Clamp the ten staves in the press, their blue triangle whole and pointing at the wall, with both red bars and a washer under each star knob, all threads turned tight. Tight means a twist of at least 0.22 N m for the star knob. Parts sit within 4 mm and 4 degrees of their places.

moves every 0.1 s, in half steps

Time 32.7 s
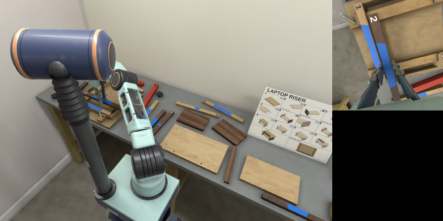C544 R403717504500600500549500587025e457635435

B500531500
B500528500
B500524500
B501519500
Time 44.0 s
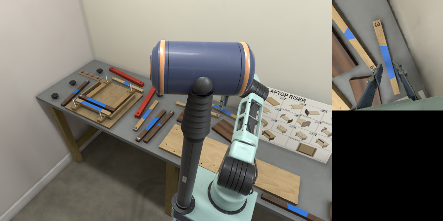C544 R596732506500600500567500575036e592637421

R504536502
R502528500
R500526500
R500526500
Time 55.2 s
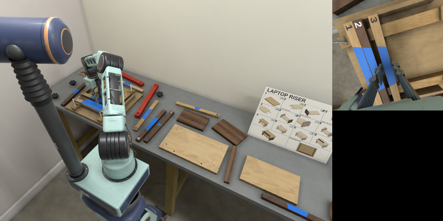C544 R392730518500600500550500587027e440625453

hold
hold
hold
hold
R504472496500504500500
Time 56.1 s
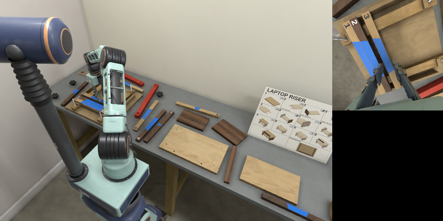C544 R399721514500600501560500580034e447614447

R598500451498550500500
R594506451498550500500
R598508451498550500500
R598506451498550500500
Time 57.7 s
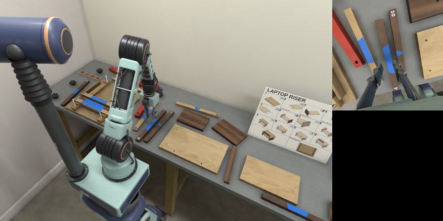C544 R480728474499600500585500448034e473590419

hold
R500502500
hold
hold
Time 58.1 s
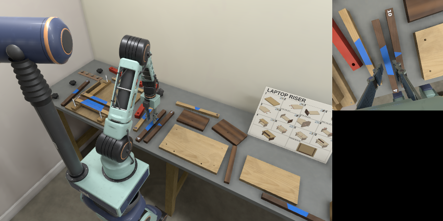C544 R481730473500600500585500447034e473590419

hold
R500516504
R499532508
R500536506
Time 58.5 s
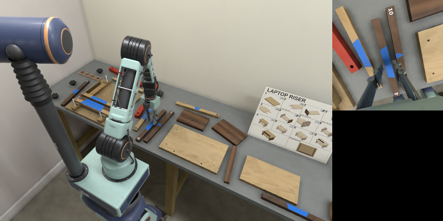C544 R481734474500600500585500447034e474592422

R500530502
R500526498
R500524500
R500516500
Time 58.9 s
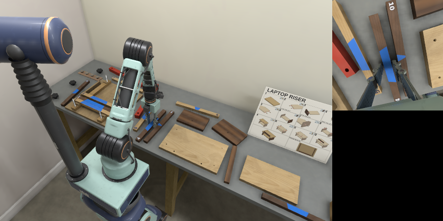C544 R481740474500600500585500447034e475596426

hold
hold
R500498500500500500481
hold
R500500500
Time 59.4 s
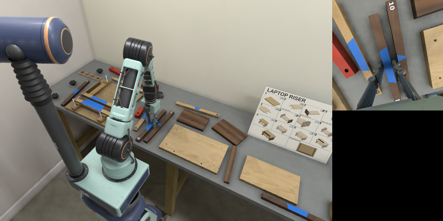C544 R481740474500600500585500447026e475596427

hold
hold
hold
hold
hold
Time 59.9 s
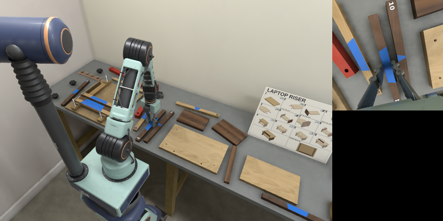C544 R481740474500600500585500447025e475596427

R500472500
R496444502
R481426513500510500500
R460426527500522502500
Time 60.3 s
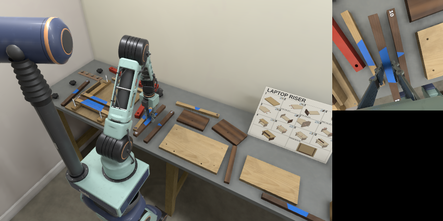C544 R478727476500600501582500442025e472591421

R437450542498534500500
R420476550498542500500
R414490556500546500500
R414492556502546500500
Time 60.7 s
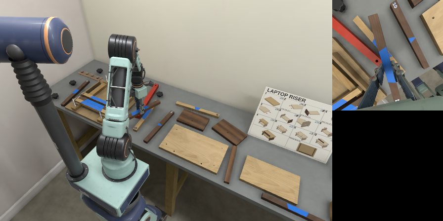C544 R461722487500600499560499420025e462591423

R412490558502546500500
R412490556502546500500
R414490558502546500500e458522531
R414490558502546500500
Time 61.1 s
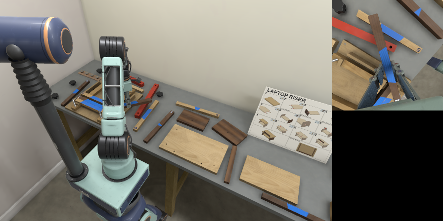C544 R444720498500600500533500405025e451595430

R412492558502546500500
R412492556502548500500
R414490554502546500500
R414490556502546500500
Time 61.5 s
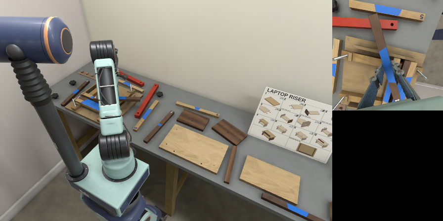C544 R422718511500600500493500400025e440602437

R412490558502546500500
R412492556502546500500
R416498554502546500500
R420508552502542502500
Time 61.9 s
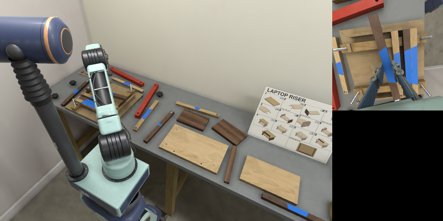C544 R403717523501600499459499409025e428615444

R445528536502528502500
R473540518502514502500
R493528508
R500512502502502500500
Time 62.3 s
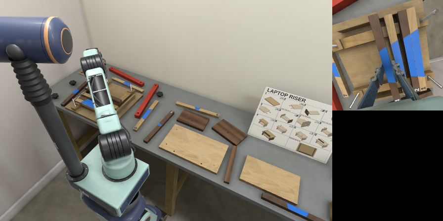C544 R397723527500600500450500413025e423624448

hold
R502502500
R502500500
hold
hold
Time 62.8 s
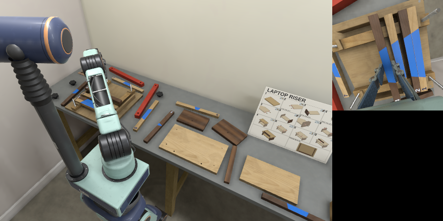C544 R397724527500600500450500413025e423624448

hold
R500512500
R500524500500498500500
R500528500
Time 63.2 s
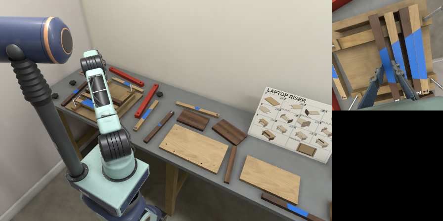C544 R397727527500600500451500413025e422625449

R500522500
R496512494
R493504485
R489498483
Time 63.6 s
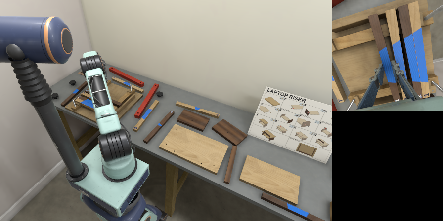C544 R397729525500600500451500413025e422625448

R489498485
R495500490
hold
hold
hold
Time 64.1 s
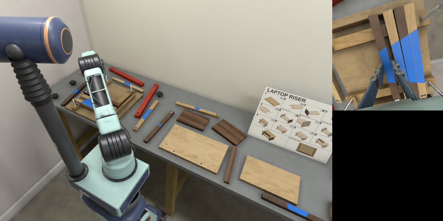C544 R395729523500600500451500413025e421624447

R500500502500500500510
R500500502500500500505
hold
R500500498
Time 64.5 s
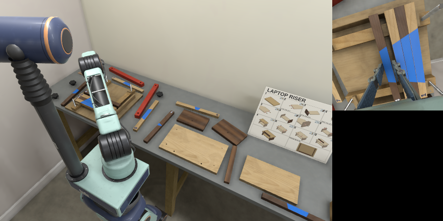C544 R395729524500600500451500413030e421624447

hold
hold
hold
R504474498500498500500
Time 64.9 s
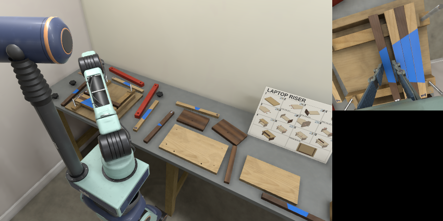C544 R395729524500600500451500413030e421624447

R514450495500492500505
R545448483500472500500
R574468473498454500500
R591486466498444500500
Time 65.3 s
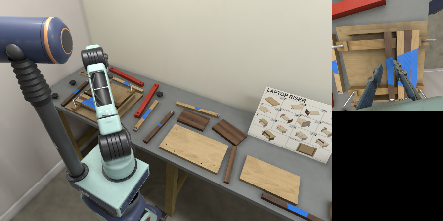C544 R407720519500600500474500403035e427614443

R595500465498442500500
R595504463498440500500
R599504465500440500500e571464483
R597502465500440500500
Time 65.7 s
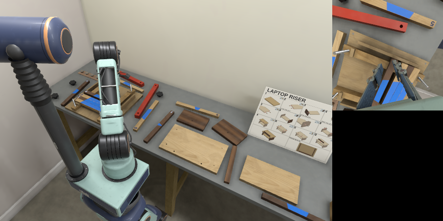C544 R429720512500600501519501402035e442604439

R595502465498440500500
R595504465498440500500
R597504463498440500500
R599504463498440500500
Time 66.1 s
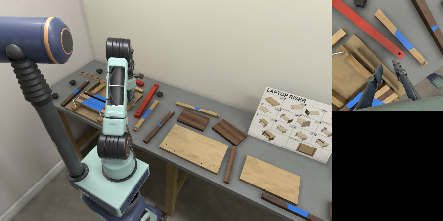C544 R450721504500600500561500421035e456599435

R597504465498440500500
R593508467498442500500
R589514466500444500500
R562528476500462500500
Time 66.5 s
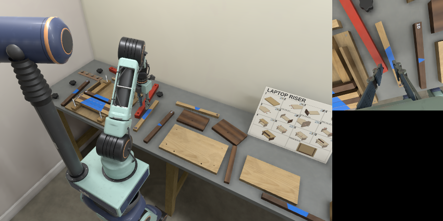C544 R468723497500600500586501449035e469597430

R531540488498480500500
R508530499
R502514500500498498500
R500502500
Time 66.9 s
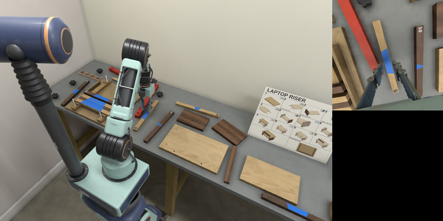C544 R472729496500600500590500457035e472599432

hold
hold
R500516500
R500534500
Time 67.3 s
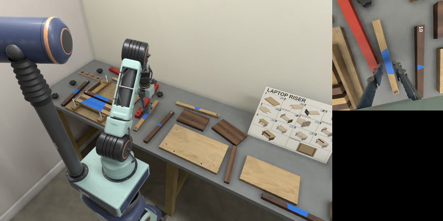C544 R472731496500600500590500457035e472600432

R500538498
R500530500
R498526500
R498526500
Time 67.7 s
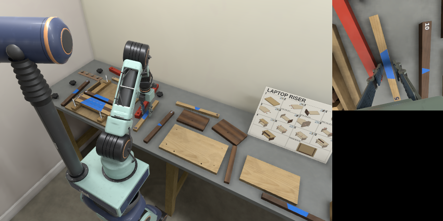C544 R472738496500600500590500457035e472603436

R500516500
hold
hold
R500500500500500500480
hold
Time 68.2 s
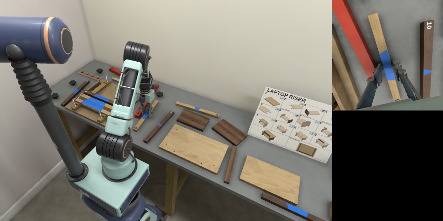C544 R472740496500600500590500457034e472604437

hold
hold
hold
hold
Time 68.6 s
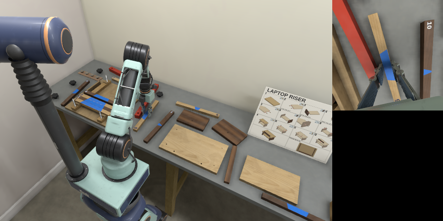C544 R472740496500600500590500457025e472604437

R500470500
R498438502500502500500
R485416507500510500500
R467414518500522500500
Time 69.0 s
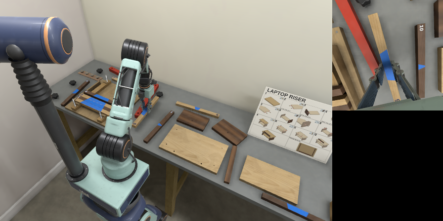C544 R471729496500600500589500454025e470599432

R437438534500540500500
R414472546500556500500
R406494551500562500500e448522532
R402496553500564500500
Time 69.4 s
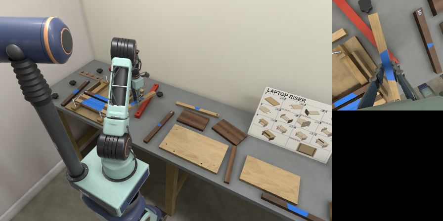C544 R454720505500600500566500425025e460599434

R402496551502566500500
R402496551502564500500
R404494551502564500500
R404494553502564500500
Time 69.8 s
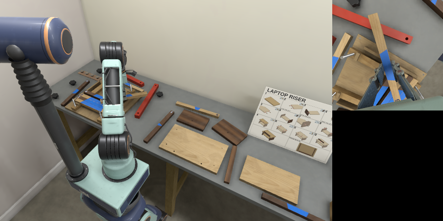C544 R432719516500600499522499402025e445606441

R404496551502564500500
R404496551502564500500
R404496551502564500500
R408500550502562500500
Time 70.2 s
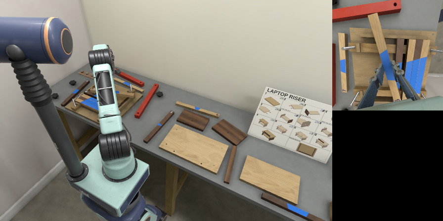C544 R411718527500600499473499404025e431619448

R433516537502544500500
R458530523502528500500
R481524511502514502500
R496510506
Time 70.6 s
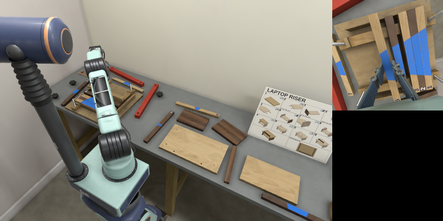C544 R400723533500600499451500413025e424630452

R502502500
hold
R500500500
hold
hold
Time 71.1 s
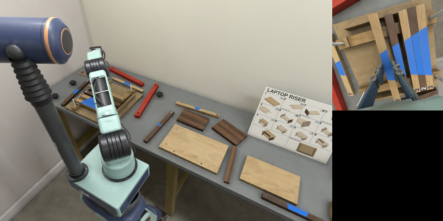C544 R401723533500600500451500413025e425630452

R500510500
R500518500
R500522500
R498518500
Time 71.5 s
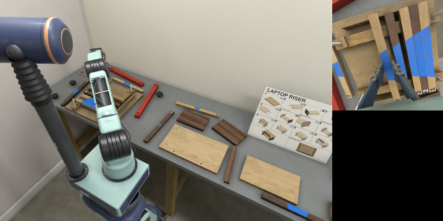C544 R401727533500600500451500413025e424632452

R498514500
R498512500
R496508494
R493504487
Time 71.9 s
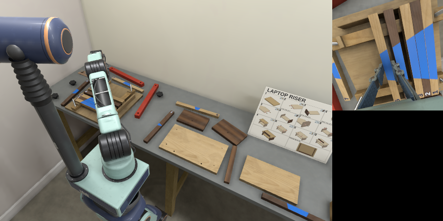C544 R400729533500600500451500413025e424632452

R491498483
R491498483
R495500490
hold
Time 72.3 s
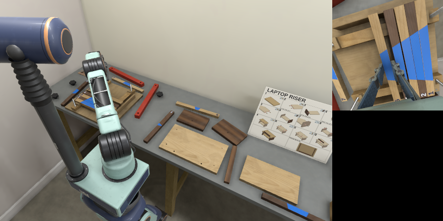C544 R398729530500600500451500413025e423629451

hold
R500500500500500500510
R500500500500500500505
hold
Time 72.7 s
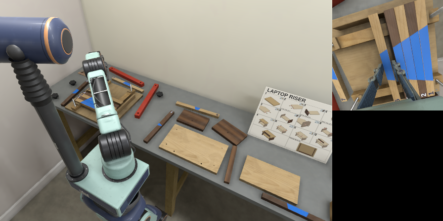C544 R399729530500600500451500413033e423629451

hold
hold
hold
R504472496
R513446489500500498506
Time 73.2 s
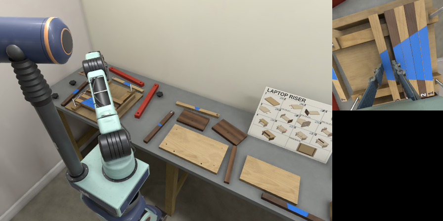C544 R399729529500600500451499413030e423628450

R538446471
R564468450
R583484440
R585494434
